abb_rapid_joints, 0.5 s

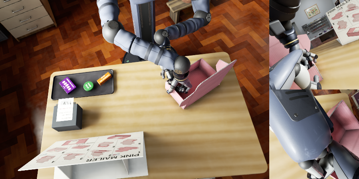R joints 83 10 -97 58 89 -74 -61, 619 -65 30, 25 -51 -83, -23 80 -56, 22, tips 16 21 107, 16 73 108, 6 43 74, -10 40 66, -22 39 60. L joints 35 5 -63 99 -25 -75 75, 566 -84 59, 51 -18 -84, -86 -8 -51, 30, tips 16 -16 107, 16 -79 108, 6 -43 75, -10 -40 66, -22 -39 59. Torso joints 706. Camera 1003 -280 943, -45 4 -89, 28 95 -10
T_ROB_R: MoveAbsJ [83.4,9.7,-97.3,58.0,89.3,-73.9,-60.6], vmax, fine, tool0;
T_ROB_R: g_MoveTo 22.3;
T_ROB_R: Set_thumb [16.3,20.7,106.6];
T_ROB_R: Set_index [16.5,72.5,108.3];
T_ROB_R: Set_middle [6.1,43.4,74.1];
T_ROB_R: Set_ring [-10.1,40.0,65.9];
T_ROB_R: Set_little [-21.7,38.7,59.8];
T_ROB_L: MoveAbsJ [35.5,4.9,-63.5,98.6,-25.1,-74.9,74.7], vmax, fine, tool0;
T_ROB_L: g_MoveTo 30.2;
T_ROB_L: Set_thumb [16.1,-16.1,106.8];
T_ROB_L: Set_index [16.1,-79.2,107.5];
T_ROB_L: Set_middle [5.6,-43.2,74.8];
T_ROB_L: Set_ring [-9.9,-40.3,66.1];
T_ROB_L: Set_little [-21.5,-38.9,59.3];
Set_torso [705.8];

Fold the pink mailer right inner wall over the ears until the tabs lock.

T_ROB_R: MoveAbsJ [82.4,13.3,-92.8,59.7,93.4,-72.6,-63.0], vmax, fine, tool0;
T_ROB_R: g_MoveTo 23.8;
T_ROB_R: Set_thumb [19.1,19.8,105.0];
T_ROB_R: Set_index [16.5,74.5,107.7];
T_ROB_R: Set_middle [6.1,43.4,73.9];
T_ROB_R: Set_ring [-10.1,39.9,65.9];
T_ROB_R: Set_little [-21.5,38.6,59.8];
T_ROB_L: MoveAbsJ [35.1,4.9,-63.2,96.2,-23.2,-74.3,74.9], vmax, fine, tool0;
T_ROB_L: g_MoveTo 15.2;
T_ROB_L: Set_thumb [16.0,-15.9,106.6];
T_ROB_L: Set_index [15.1,-68.9,111.0];
T_ROB_L: Set_middle [5.6,-43.5,75.0];
T_ROB_L: Set_ring [-9.9,-40.3,66.3];
T_ROB_L: Set_little [-21.3,-38.9,59.3];
Set_torso [704.8];
